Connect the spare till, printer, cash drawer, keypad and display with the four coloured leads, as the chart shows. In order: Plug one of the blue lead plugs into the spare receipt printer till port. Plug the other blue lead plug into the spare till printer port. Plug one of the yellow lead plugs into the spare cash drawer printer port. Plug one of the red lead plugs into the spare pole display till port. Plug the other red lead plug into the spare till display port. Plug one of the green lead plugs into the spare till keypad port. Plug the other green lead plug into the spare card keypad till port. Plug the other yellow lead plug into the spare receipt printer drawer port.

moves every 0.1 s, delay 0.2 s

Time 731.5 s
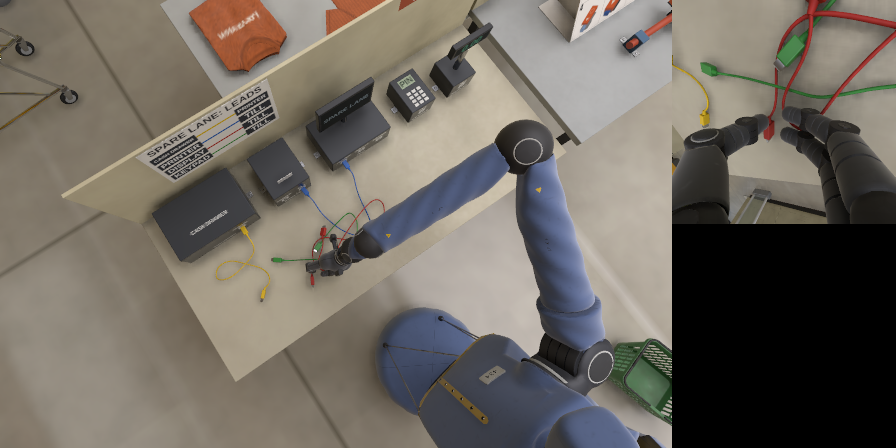C580 R493826264462591483592540507015t500468676i515506675m485506675e608691322

Ri500492494m500493494
Ri500496496m500496496
Ri500498498
R500499498
hold
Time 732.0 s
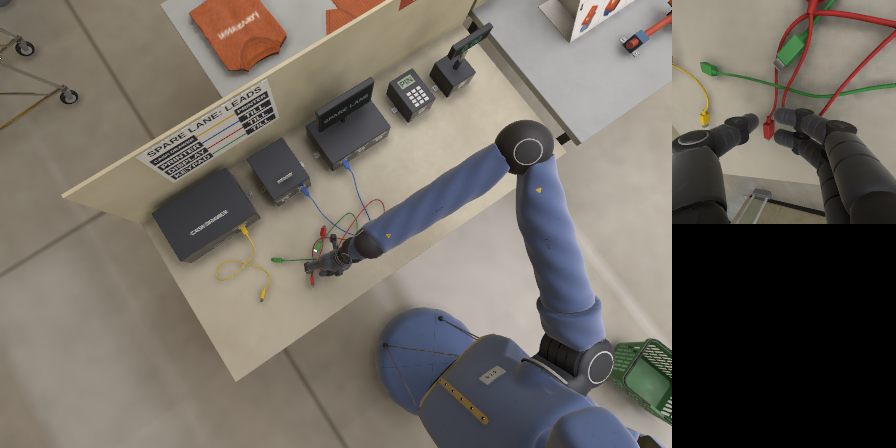C580 R493826264462591483592540507019t500455676i515497667m485497667e608691322

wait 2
R499501494
R497503490
R497504489501501500500
R497503490
R498503492
R498503494500501500500
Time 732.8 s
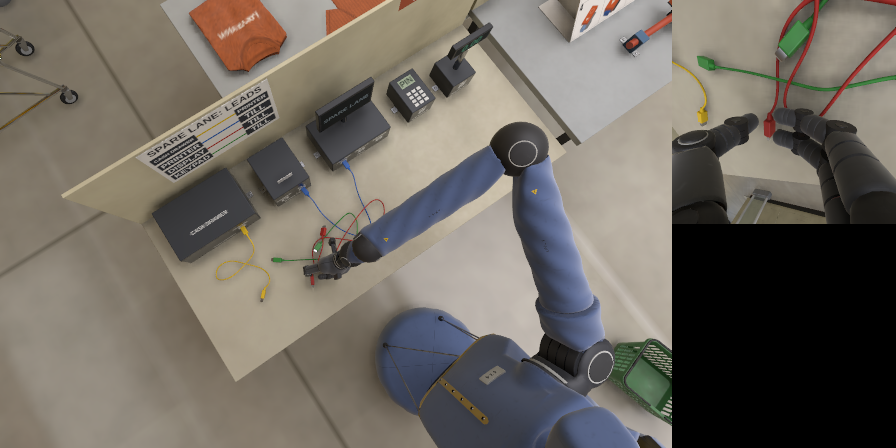C580 R491828261462591483592539507019t500455676i515496667m485497667e605692321

R498503496
R498504497
R498505497
R497506498
R497505499
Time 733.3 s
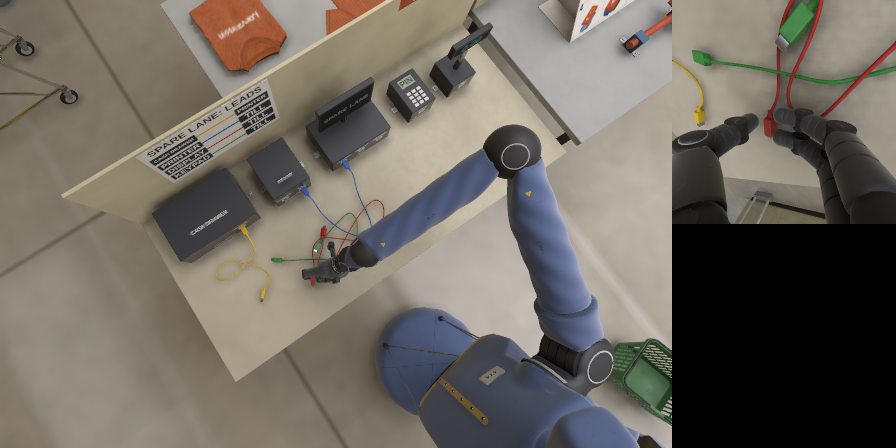C580 R490830258462591484592539506019t500455676i515496667m485497667e602693321

R498504499
R499503499
R499503499
hold
R498502499500500500500
